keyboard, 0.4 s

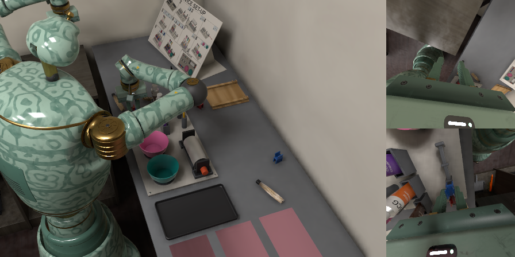R -229 1086 1198, 1 100 0, -94 0 -33, 20. L -495 898 1420, 1 100 0, 87 0 49, 36. Base. Camera 1160, 0 70 71, 100 0 0

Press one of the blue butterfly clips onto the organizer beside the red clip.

R> f21 x20
